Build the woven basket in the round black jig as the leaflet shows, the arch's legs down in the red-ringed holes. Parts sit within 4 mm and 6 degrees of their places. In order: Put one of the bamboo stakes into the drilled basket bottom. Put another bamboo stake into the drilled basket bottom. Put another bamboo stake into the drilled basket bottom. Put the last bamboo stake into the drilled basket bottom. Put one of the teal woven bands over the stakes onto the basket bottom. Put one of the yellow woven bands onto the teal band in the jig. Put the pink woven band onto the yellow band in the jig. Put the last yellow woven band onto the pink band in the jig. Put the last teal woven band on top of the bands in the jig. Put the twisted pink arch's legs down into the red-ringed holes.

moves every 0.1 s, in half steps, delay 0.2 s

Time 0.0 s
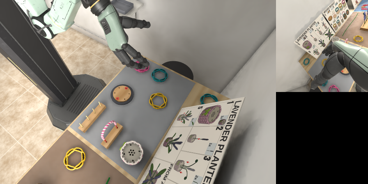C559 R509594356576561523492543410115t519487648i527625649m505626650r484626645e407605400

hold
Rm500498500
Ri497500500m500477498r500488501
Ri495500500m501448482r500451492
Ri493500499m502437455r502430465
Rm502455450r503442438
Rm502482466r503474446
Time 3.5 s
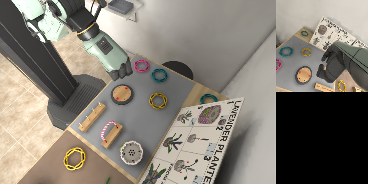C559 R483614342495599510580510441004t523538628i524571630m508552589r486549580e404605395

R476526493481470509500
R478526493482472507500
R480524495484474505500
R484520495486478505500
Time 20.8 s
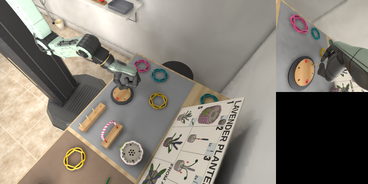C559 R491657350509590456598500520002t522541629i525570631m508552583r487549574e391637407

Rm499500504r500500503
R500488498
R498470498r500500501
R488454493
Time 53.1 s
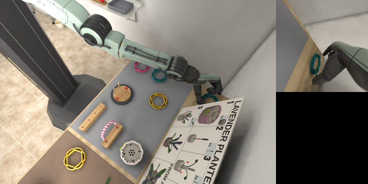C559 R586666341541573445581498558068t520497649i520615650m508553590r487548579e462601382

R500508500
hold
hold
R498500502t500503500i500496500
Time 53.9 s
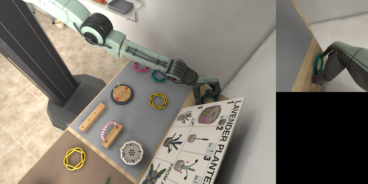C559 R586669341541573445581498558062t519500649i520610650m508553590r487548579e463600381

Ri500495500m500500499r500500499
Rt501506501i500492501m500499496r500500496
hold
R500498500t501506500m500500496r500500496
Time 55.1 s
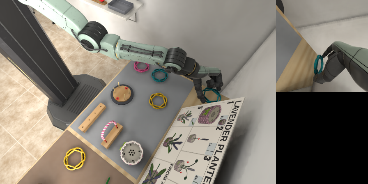C559 R581650342542573446580498560055t519504649i519604650m508553580r487550571e455612383

R430470506500494500500t499500500i500500499m500500503r500499503
R418480505500492502500m500500503r500499503
R405490506500490502500
R399496506500492500500t501503500i500497501m500500502r500500502
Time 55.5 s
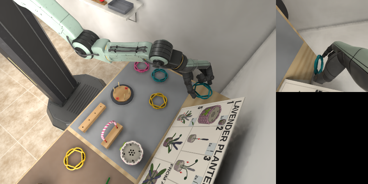C559 R565643344545573448577498564056t519504649i520605649m508553585r487549575e443624385

R397500508500492502500m500500502
R397502508502490502500
R397504508502490502500r500500501
R397504508500490502500
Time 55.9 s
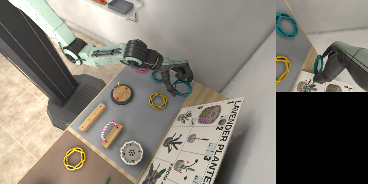C559 R542642346549572451572498569054t519505649i519604650m508552587r487549577e427635387

R397502508500490502500
R397502508500490502500
R397502508502490502500m500500501
R397502508502490502500
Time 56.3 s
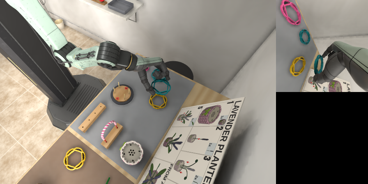C559 R520642348553572455566498575054t519505649i520604650m508552587r487549578e412642391

R395504508500490502500
R397506508500490502500
R403510508502492502500
R413516507502492502500
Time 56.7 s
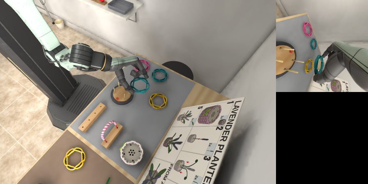C559 R497643350556572459560498580054t519505649i520604650m508552588r487549578e399647396

R430522504500494502500
R458524501500496502500
R480522501
R492516500
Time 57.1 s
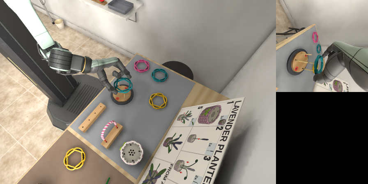C559 R482647351558572462557498582054t519505649i520603650m508552588r487549578e390649402

hold
hold
hold
R500500498510498503500
R500498496518498503500
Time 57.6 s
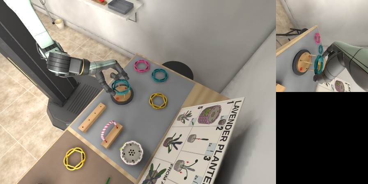C559 R481649351557573462557498582054t519505649i520603650m508552588r487549578e389649403

R500498494518500503500
R500500494516500503500
R500500496514498503500
R500498498512498503500
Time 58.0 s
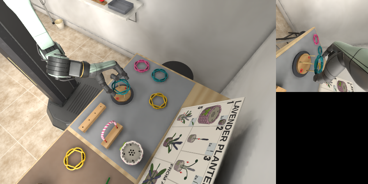C559 R481649351556578471556490582053t519505649i520603650m508552588r487549578e392648398

R500504498
R500510500
hold
hold
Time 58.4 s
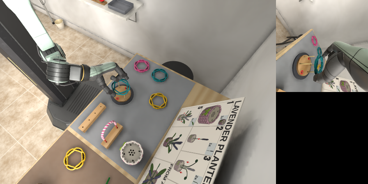C559 R481649351555580477555485582053t519506649i520603650m508552588r487549578e392648397

hold
hold
R502504500
R500508500
R500510500
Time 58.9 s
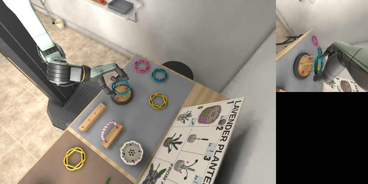C559 R481650351555580477555485582053t519506649i520603650m508552588r487549578e392648397

R500510500
R500506502
R500502504
hold
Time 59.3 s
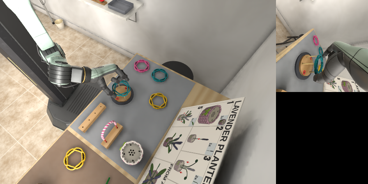C559 R481652351555580477555485582053t519506649i520603650m508552588r487549578e392648398

R502500502
R502504502
R500510500
R500510500
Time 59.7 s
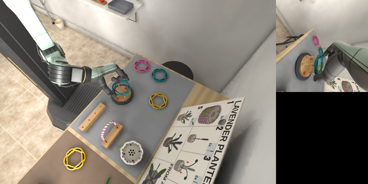C559 R481653352555580477555485582053t519506649i520603650m508552588r487549578e392648398

R500506500
R500504500
hold
hold
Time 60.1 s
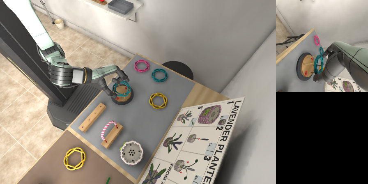C559 R481654351555580477555485582053t519506649i520603650m508552588r487549578e391648399

hold
R498504502492500500500
R496510504482498497500
R494514508478498497500
R494518506480498499500
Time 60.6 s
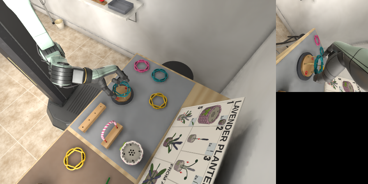C559 R481655351555579474555489583053t519506649i520603650m508552588r487549578e390649401

R496524504
R498532502496500500500
R498534502
R496528502
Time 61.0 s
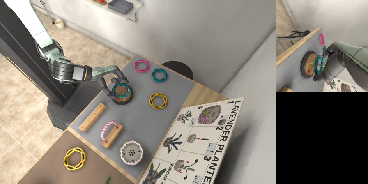C559 R480659352557575466554498584053t519506649i520603650m508552588r487549578e386649406

R498516500
hold
hold
hold
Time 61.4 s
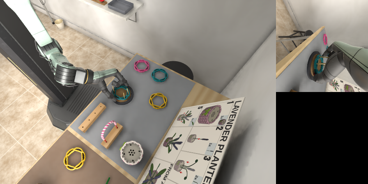C559 R479665352557575465554498584053t520506649i519603650m508552588r487549578e385649408

hold
Rt500501500i500499500
Rt500499500i500501500
hold
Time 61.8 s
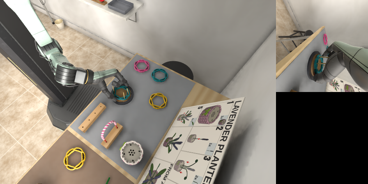C559 R479665352557575465554498584053t520506649i519603650m508552588r487549578e385649408

Ri500501500
Rt500498500i500501500
Ri500502500
Rt500495500i500505500
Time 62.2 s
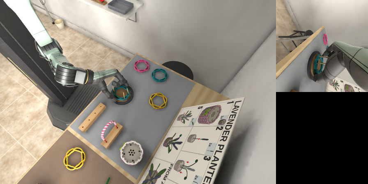C559 R479664352557575465554498584055t520505649i519605650m508552588r487549578e385649408

Rt500493500i500509500m500500501r500500501
hold
Rr500500501
hold
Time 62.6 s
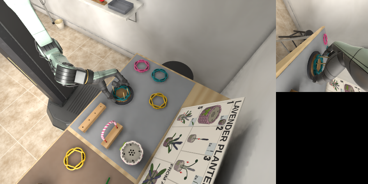C559 R479664352557575465554498584065t520499649i519612650m508552589r487549578e385649408

Ri500501500r500499501
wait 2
R500496500m500500501
R500486500e500486500
R500472500e498470502
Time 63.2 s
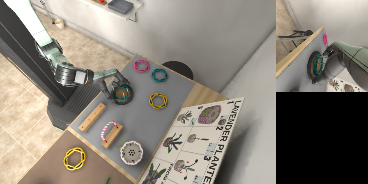C559 R479664352557575465554498584068t520497649i519615650m508552589r487548580e385649408

R500460500e500460500
R498450502e502460498
R500450500e502460498
R500458500e500460498
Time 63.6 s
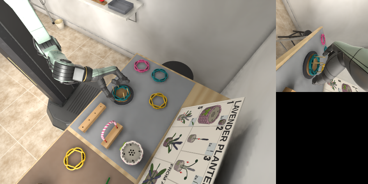C559 R479657352557575465554498584068t520497649i519615650m508552590r487548580e385642408

R500462500e500460500
R500462500e500460500
R500460500e500460500
R500460500e500460500
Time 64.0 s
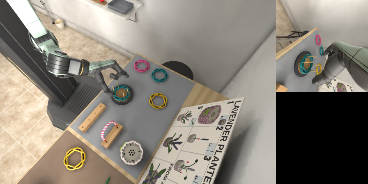C559 R479647352557575465554498584068t520497649i519615650m508552590r487548580e385633407

R500462500e500460500
R500462500e500460500
R500464500e498460502
R500474500e496462504
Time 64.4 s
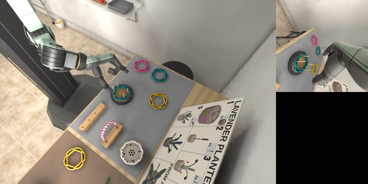C559 R479639352557575465554498584068t520497649i519615650m508552590r487548580e385624407

Re498478504
hold
hold
hold
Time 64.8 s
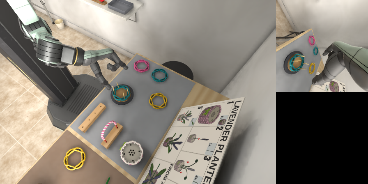C559 R479634352556575465554498584068t520497649i519615650m508552590r487548580e385619408

hold
R518504497502496500500
R539512490502494502500
R559524484502490506500
